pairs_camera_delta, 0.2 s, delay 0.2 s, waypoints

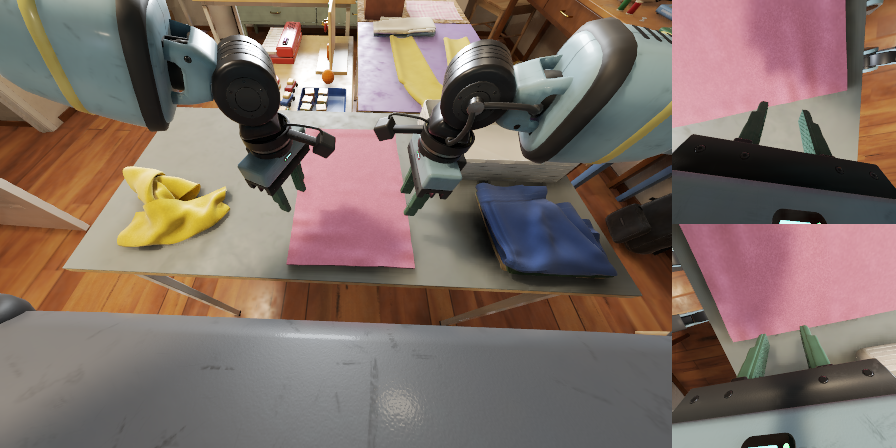R 140 -48 431, -8 51 86, 3 -86 51, 43. L -84 -56 434, 8 51 86, -47 78 -41, 43. Base. Camera 428, 0 -51 -86

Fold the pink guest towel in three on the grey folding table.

R: position x=+1 y=+0 z=+3 rotation rx=+0.1 ry=-0.1 rz=+0.0 | L: position x=+0 y=-1 z=+2 rotation rx=+1.9 ry=+7.1 rz=+12.8 | base forward=+0 left=+0 turn_left=+0.0
